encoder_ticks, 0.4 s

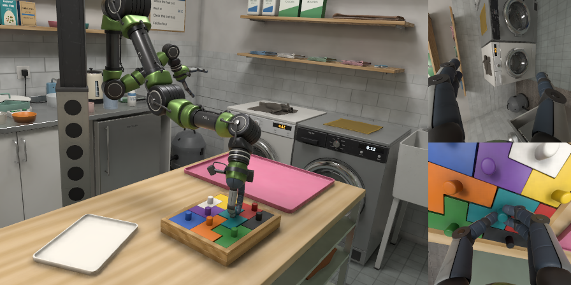R joints 63 30 62 -34 -75 -115, 302 -773 62, 2 3 -100, 56 83 4, 6, tips 0 -10 144, 12 13 146, -12 13 146. L joints 5 -8 138 -2 -106 5, 519 271 274, 88 16 -44, -44 -8 -90, 126, tips 0 75 145, 12 -74 147, -12 -74 147. Torso joints 740. Base. Camera -104 -1622 548, 35 89 -29, 94 -34 7
2764,2385,2758,1660,1200,744,6,0,-10,144,12,13,146,-12,13,146,2100,1955,3618,2022,840,2100,126,0,75,145,12,-74,147,-12,-74,147,740,0,0,2048

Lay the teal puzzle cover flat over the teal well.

2764,2383,2757,1661,1205,740,0,0,-5,142,12,8,144,-12,9,144,2100,1955,3618,2022,840,2100,126,0,75,145,12,-74,147,-12,-74,147,740,0,0,2048
